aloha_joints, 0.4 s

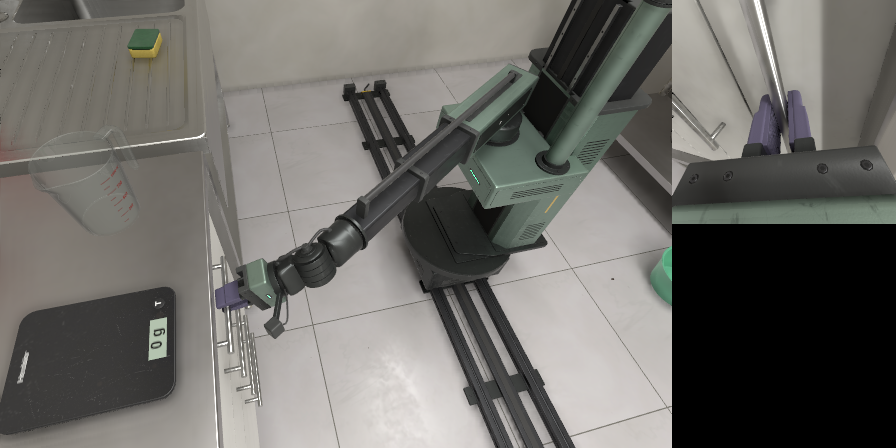R joints -34 166 166 -58 -37 -27, 833 408 796, 95 1 -33, 33 0 95, 12. Torso joints 386. Camera 728 769 1477, -17 -58 -80, -97 24 3
[-0.587, 0.166, 0.166, -1.005, -0.652, -0.463, 0.12, 0.386]

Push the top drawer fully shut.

[-0.590, 0.168, 0.168, -1.022, -0.670, -0.450, 0.40, 0.386]
